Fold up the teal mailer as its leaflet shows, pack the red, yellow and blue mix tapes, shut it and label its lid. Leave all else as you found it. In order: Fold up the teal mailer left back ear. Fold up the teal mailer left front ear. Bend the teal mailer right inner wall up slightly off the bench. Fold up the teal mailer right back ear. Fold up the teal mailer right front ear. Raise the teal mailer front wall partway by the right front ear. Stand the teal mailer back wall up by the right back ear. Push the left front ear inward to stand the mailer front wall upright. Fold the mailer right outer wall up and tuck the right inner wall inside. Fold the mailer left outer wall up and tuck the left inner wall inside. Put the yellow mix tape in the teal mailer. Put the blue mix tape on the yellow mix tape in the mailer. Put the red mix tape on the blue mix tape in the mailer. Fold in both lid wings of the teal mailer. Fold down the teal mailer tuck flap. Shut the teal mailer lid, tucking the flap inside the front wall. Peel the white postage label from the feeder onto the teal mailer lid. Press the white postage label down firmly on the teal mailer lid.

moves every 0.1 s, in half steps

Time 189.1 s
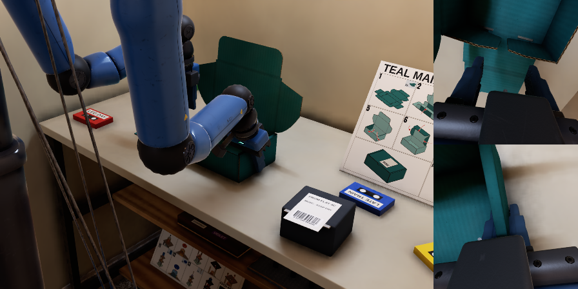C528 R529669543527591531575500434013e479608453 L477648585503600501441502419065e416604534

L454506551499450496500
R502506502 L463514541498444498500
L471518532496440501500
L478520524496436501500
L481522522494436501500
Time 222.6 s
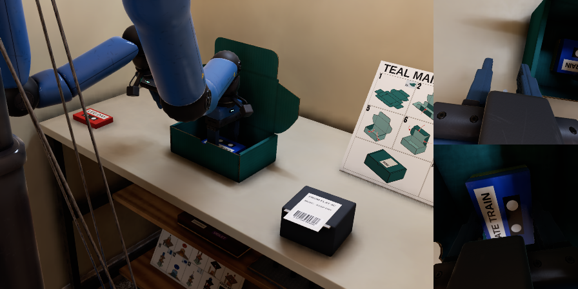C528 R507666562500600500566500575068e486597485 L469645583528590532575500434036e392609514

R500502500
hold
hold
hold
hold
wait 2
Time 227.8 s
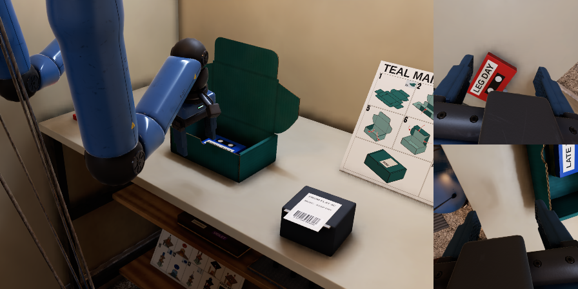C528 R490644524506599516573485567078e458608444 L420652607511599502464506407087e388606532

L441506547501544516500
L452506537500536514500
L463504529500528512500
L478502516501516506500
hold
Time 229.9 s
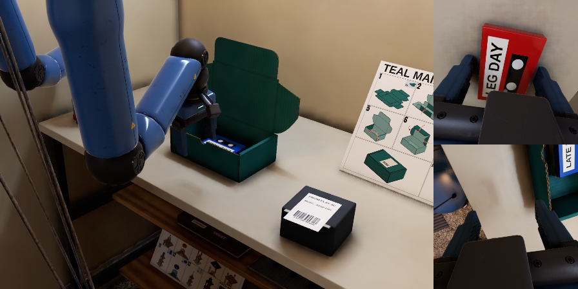C528 R490644524506599516573485567078e458608444 L407671617500600500437500422079e388604540

hold
L500500498500500500460
L500500500500500500490
L500500500500500500490
L500500500500500500490
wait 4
L513468494
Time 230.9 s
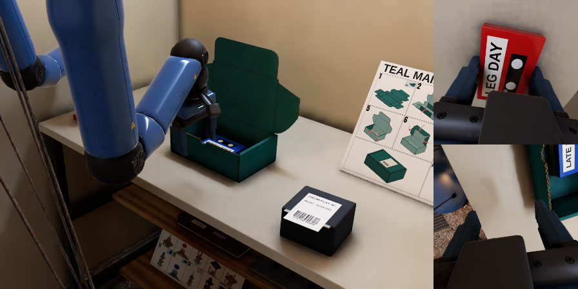C528 R490644524506599516573485567078e458608444 L407670617500600500437500422068e388604540

L530440485
L557444467504502497500
L580462449503502495500
L594472436503502495500
L600474433501504496500
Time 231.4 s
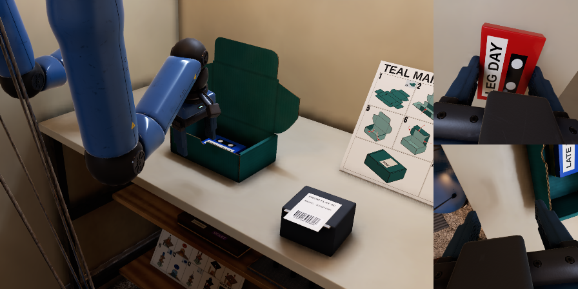C528 R490644524506599516573485567078e458608444 L427658605502600503436504423068e390606533

L601468437
L599462440497502496500
L599460438495502497500
L598460436496504499500
L600464435496504501500
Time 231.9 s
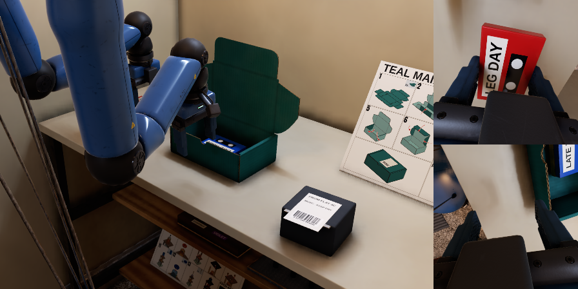C528 R490644524506599516573485567078e458608444 L455647588504600501434503425068e397606530

L600470435494502501500
L603478437496502501500
L607486438498502502500
L607494438499500504500
L605500439500500502500
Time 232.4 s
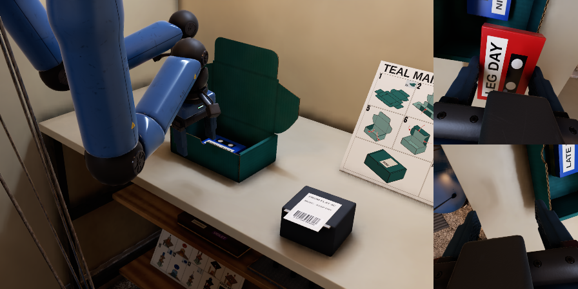C528 R490644524506599516573485567078e458608444 L484644570500600499433500426068e413601532

L600504444502500502500
L591506449
L574508458
L555508468
L529504483
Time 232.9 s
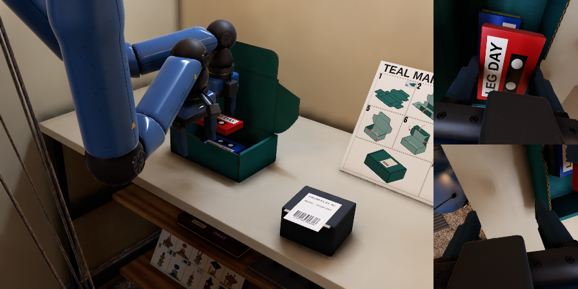C528 R490644524506599516573485567078e458608444 L504646558499600500433500426068e429593531

L509500496
L500500502
L498500500
hold
hold
hold
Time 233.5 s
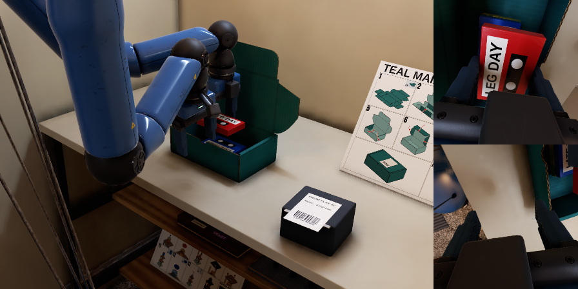C528 R490644524506599516573485567078e458608444 L504646558500600500433500426068e430593531

hold
L498498500
hold
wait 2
L505522515500498500500
L512546530
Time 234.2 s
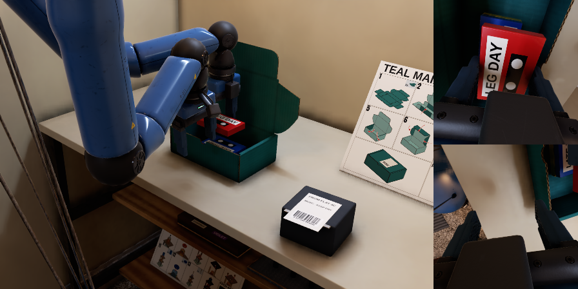C528 R490644524506599516573485567078e458608444 L505648560500600500433500425068e430592532

L508558523
L503558508
L500544500
L500522500
L500508498
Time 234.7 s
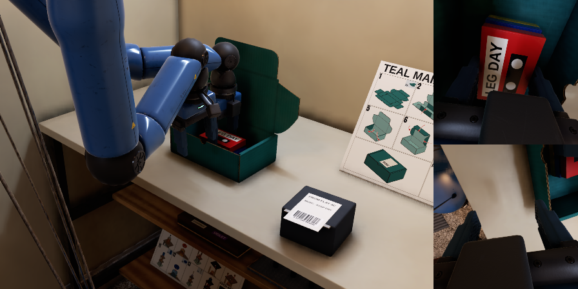C528 R490644524506599516573485567078e458608444 L506661563500600500434500425068e433590534

L500504500500500500510
L500504500
hold
hold
hold
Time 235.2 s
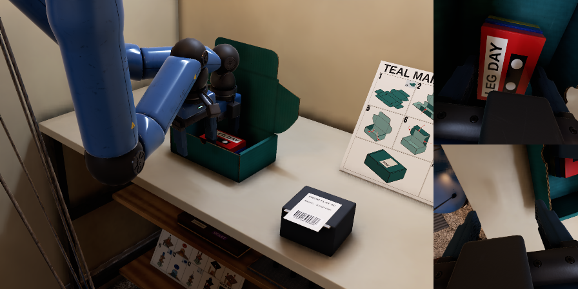C528 R490644524506599516573485567078e458608444 L506662563500600500434500425078e433590534

hold
hold
hold
R526484508502498502500 L498464498
R554468517507496503500 L495428497
R571458522509496505500 L486412499500500498500
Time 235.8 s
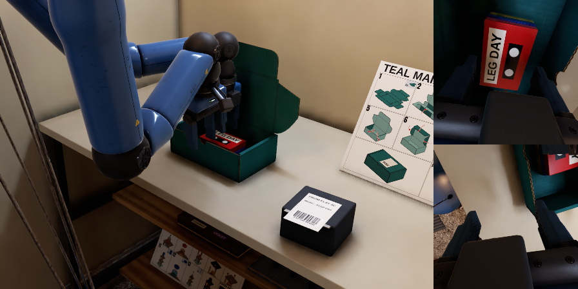C528 R498639527504598519572484567078e460607447 L505651562500600500434500425078e431591533

R580454524509494505482 L469408508497500496500
R588448527509494505500 L449414531498498490500
R590446529509494505500 L434424554501498484482
R590444529509492505500 L435426568504498477500
R590444529509492506500 L444424575507498472500
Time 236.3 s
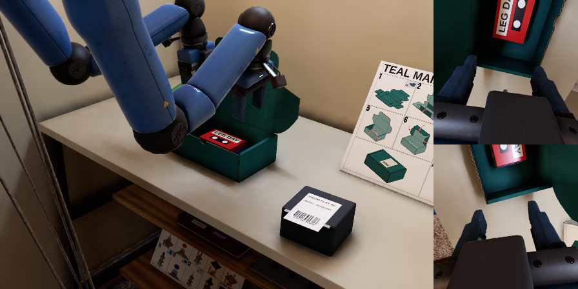C528 R523625535497596528568482571060e476602461 L491629575516599502436512424078e419598534

R592444528513494504500 L451422580507498470500
R590448529514494501500 L459424580503500471500
R585458532516496499500 L478440583499506474500
R573470536514496500500 L499460584496510478500
R556490539510494500500 L515486573493510485500
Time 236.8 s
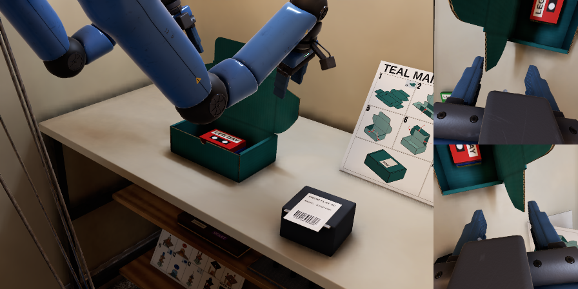C528 R546614544493592540565474571060e494591470 L485613597540592500437527427060e412597544

R539506536509494503500 L520508557492510491500
R520508521 L513510530497506494500
R505502505 L503502508
hold
L497498496500500500500
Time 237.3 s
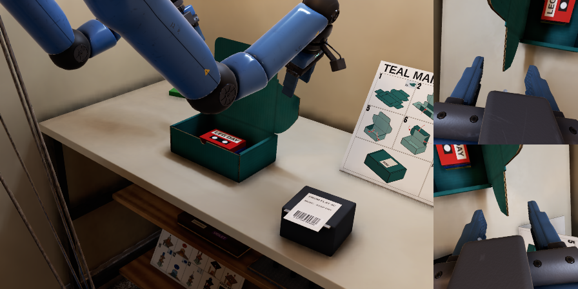C528 R549615547491590542564473572060e498587473 L487615603543590496435528429060e414594550

hold
R498504502 L502502500
R493518507497498507500 L507516495494500503500
R486532511494498513500 L512532488487500504500
R482538513495500515500 L515540483485500505500
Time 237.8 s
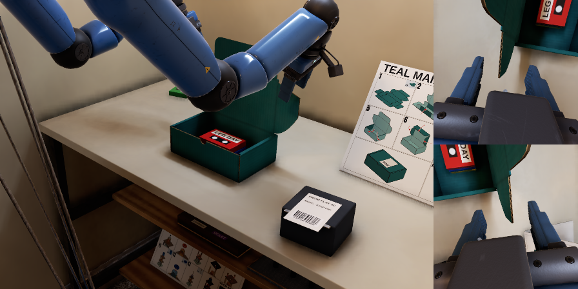C528 R547620549485591539565479573060e498586474 L489620601541591490435521427060e415593551

R480540514495500515500 L517542481483500505500
R480542514493498516500 L517540481482500503500
R482538511494498513460 L513536483486502502460
R489520506497500509460 L506522491492502503460
R496506501498500502460 L502506498496500501460
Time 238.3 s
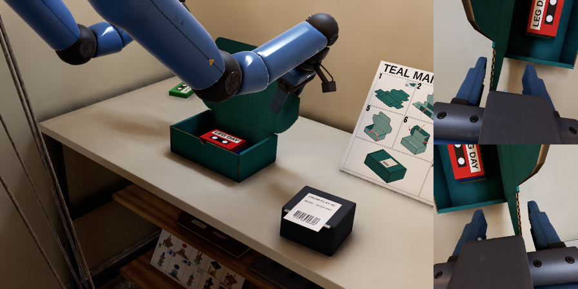C528 R543629552475590535566490574052e500583477 L493629597537590479433510426045e417592552

L500498498500500500460
R498498498500500500460 L498498498500500500462
R498498500500500500469
hold
R500500500
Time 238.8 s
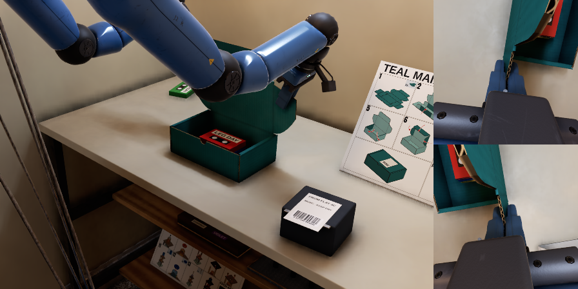C528 R543629552475590535566490575007e500583477 L492628597537590478434510426007e417592552

R500500500500504500500 L500500500502496500500
R497500496502516500500 L497500496502484498500
R493502493506530499500 L495500493501470494500
R488502490508542501500 L492502487501458492500
R486502488509552503500 L491502485499448492500
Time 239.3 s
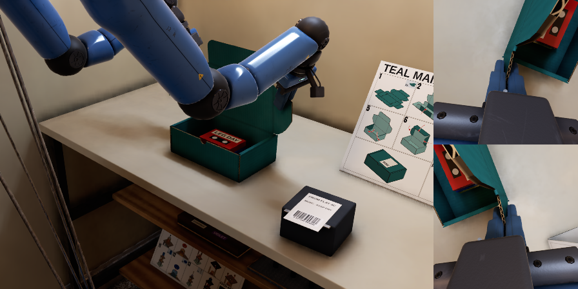C528 R541629551485589544583487555007e494590472 L491629595546588490456513411007e412596546

R484504491509560505500 L493502483496440491500
R482504493511564504500 L495504483496434489500
R481506493513568504500 L495504481498432486500
R479506496515570503500 L496506478498430486500
R477508496517570503500 L498506476497430484500
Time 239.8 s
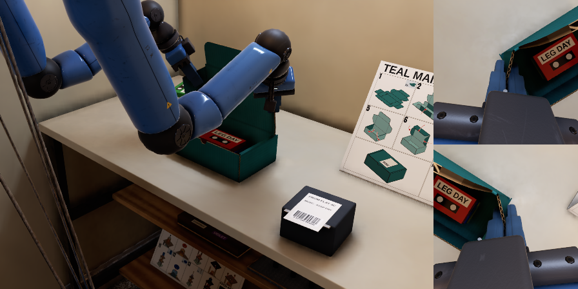C528 R536630548515582555599488492007e478601460 L489630590553582521520512403007e401605530

R477508496519570505500 L498508476498430480500
R477508498519566505500 L500508478498434480500
R480508500519560505500 L502508479498440480500
R482510501523554502500 L503510481500446478500
R482512499524548500500 L501510482502454475500
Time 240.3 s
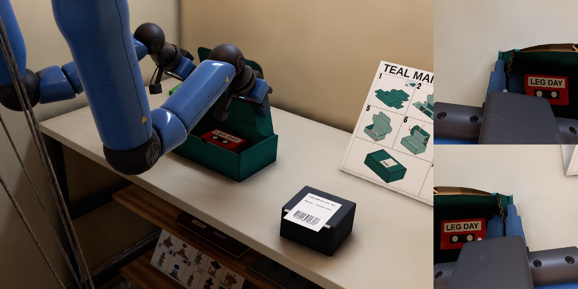C528 R531632547545571554577498437007e464606450 L489632584548571552572502431007e392608519

R483512497524536498500 L497512482504466477500
R485514495523522494500 L495514485508478478500
R486520488522510486500 L491518483517490479500
R485524484522500478500 L487522484522498478500
R487526484526498475500 L485526484526502477500
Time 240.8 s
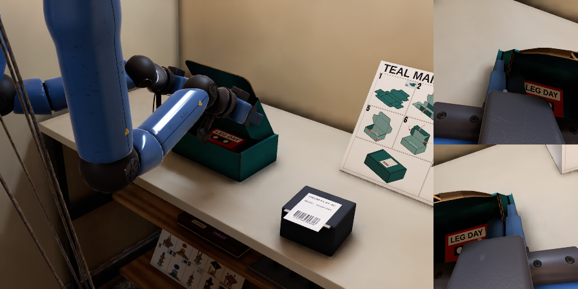C528 R527636545561550561568506427007e456608439 L487636580554550568580494441007e382609513

R487528484526500475500 L485528484528502477500
R490524488523500480500 L490524488523500480500
R493518493518500485500 L495518493516500485500
R497514496514500487500 L495516497512500488500
R495514497512500490500 L495514495512500488500
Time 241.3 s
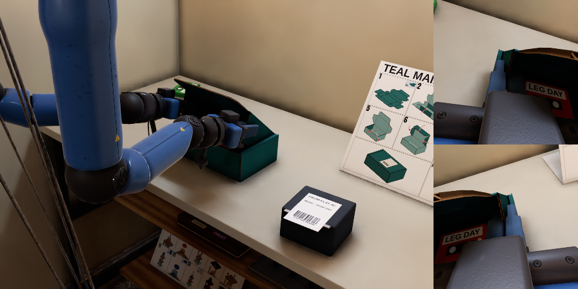C528 R525642542568526569570507429007e453609431 L485641578561526575579492439007e374608511

R495514495510500490500 L495514495510500490500
R495512497509500492500 L495512495508500490500
R495512497509500492500 L495512497509500492500
R496512499509500492500 L497512496509500492500
R498510500509500492500 L500510498507500493500
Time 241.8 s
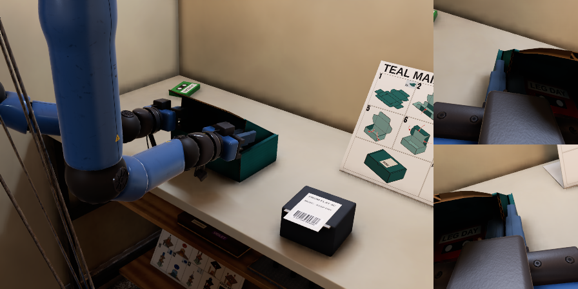C528 R524645541569514571570508429007e453609431 L484645577563513577578491438007e375608511

R498508500507500495521 L500508498505500493521
hold
hold
hold
hold
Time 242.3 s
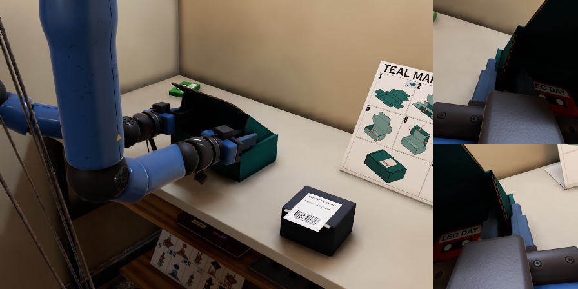C528 R523646541569511571571509430026e453609432 L484645576563511577578491438028e375608512

hold
hold
hold
L475492484497498505500
R499498494 L450484472490494510500
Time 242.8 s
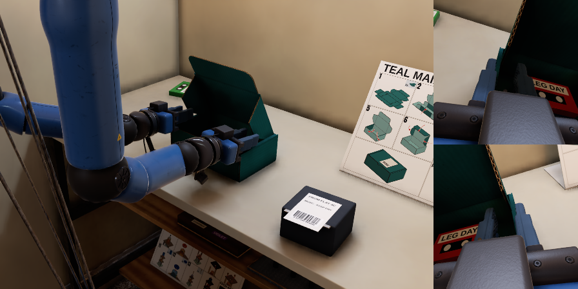C528 R524646541569511571571509430028e453609432 L480644574562514577579491439028e373608511

R488492470494504503500 L443478490480484516500
R478486447489506508500 L451478511475478519500
R483484460487506508500 L468488514480480516500
R493484485489504504500 L485500509490486510500
R497486496491502504500 L494504509493490505500
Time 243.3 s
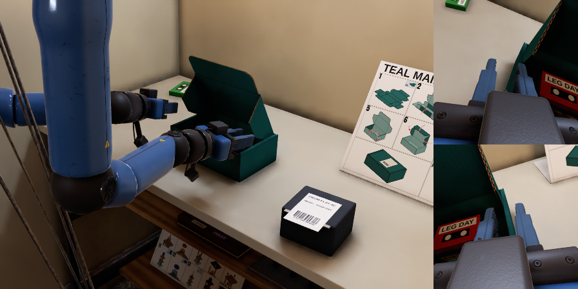C528 R520642533572521567567505426028e449608423 L470641575546534582588493453028e366607510

R496486499489500504500 L492504510493488505500
R493478497485500505500 L486504511491484508500
R487470494479502506500 L480506512486480511500
R468468502465502506500 L473512509478474516500
R451468513452498506500 L468518504471468521500
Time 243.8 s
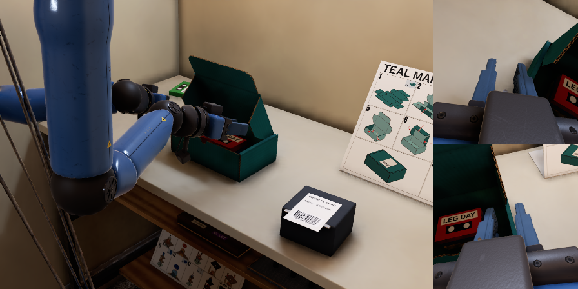C528 R515635533571540558566491426028e450608421 L465644578525550583596498472028e372608511

R447462520446490507500 L469518499466470528500
R449454521446484506522 L473512497463476531500
R461442521448480503500 L483500505461486529500
R473438521451478499500 L489488518456496528472
R481448520453472498500 L497484527453508523500
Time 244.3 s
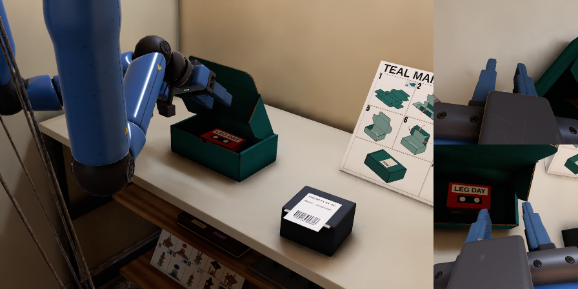C528 R503621538561567544578461451050e454609436 L460644580497581559597516482028e386608515

R481464522455468498500 L503484530453516512500
R480470522457466498500 L511488528454522502500
R476468523457466499500 L519492527456526494500
R471460521460464503500 L531498527459530489500
R469454522464460502500 L542504531461534485500
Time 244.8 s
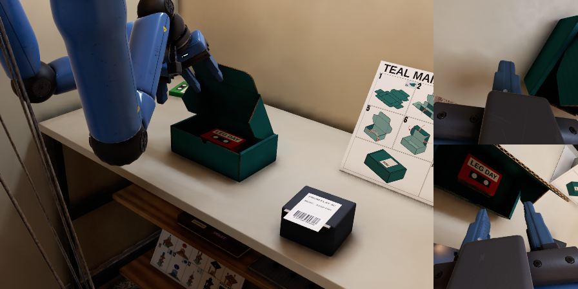C528 R496611544547582532587451498050e458606456 L465642588509598520589501454000e399606527

R474456527471456497500 L551510538464534480500
R477462532478452492500 L563516544467532475500
R484472537487454484500 L574518548471528473500
R491478540495456481500 L582518548472526470500
R495482541498460480500 L584516540476520470500
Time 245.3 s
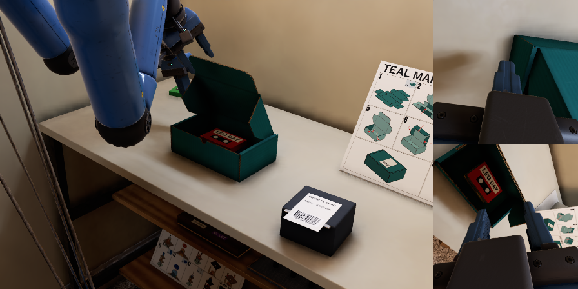C528 R492602554543581539571443541050e458602467 L485647601534593484568464436000e411596547

R499486539498468480500 L584514530481512471500
R502490534501472482500 L582516516484506477500
R502492534501474484500 L576528491489502484500
R503492528501480486500 L567540468494500489500
R502494514501490492500 L550542459
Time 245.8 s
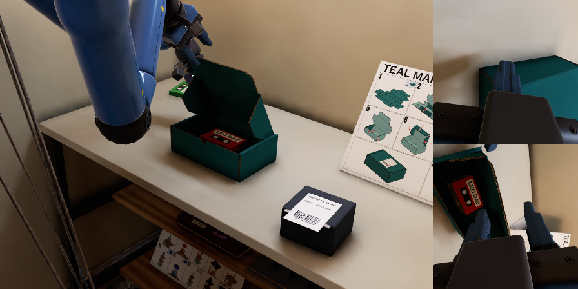C528 R492600563545575549550433556050e458601469 L505655600548583472558446439000e424582561

L532534464
L517518479
hold
hold
R501510508498500502500 L494502499
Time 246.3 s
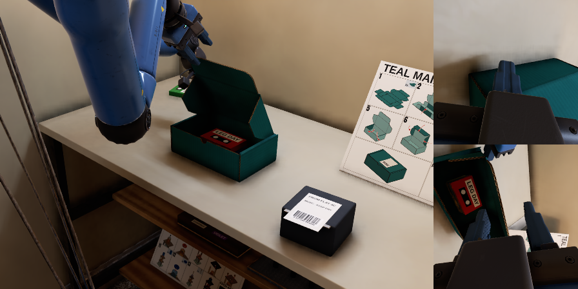C528 R492600563545575549550434556050e458601469 L508658597548583472558446439000e427581560

R503522516 L491502495
R505528517497500505500 L491502494
R505530517495498505500 L493500495
R505530517497498505500
R503526516497500505460 L500498498
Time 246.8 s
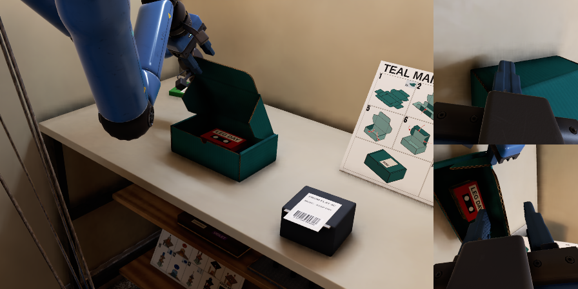C528 R494608568541578547552438559050e459600471 L506658596548583472558446439000e425584558

R502514510498500502460
R500504502500500500460
R500500498500500500460
R498498498500500500467
hold
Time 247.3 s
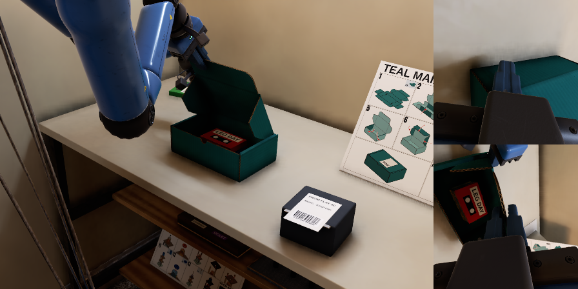C528 R494609569541579546552438559009e459600472 L506658595548583472558446439000e425584558

R500500500
hold
hold
R497502496
R493506493504500497500
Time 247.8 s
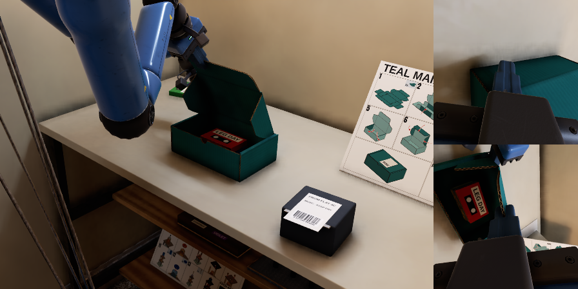C528 R493610568541579546552438559002e459600472 L506658596548583472558446439000e425584558

R490512490516500485500
R490516488530500472500
R492520489540500462500
R494522491545502457500
R497522492546502459500
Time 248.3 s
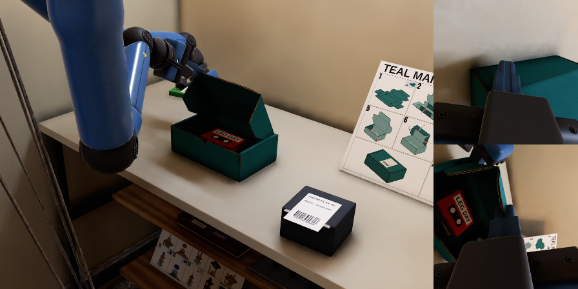C528 R490614565559545567530411533002e454607451 L506658596549583472558446439000e425584558

R499522494544500460500
R499522496540500462500
R500520498535502467500
R498520500531502470500
R500520502531502470500
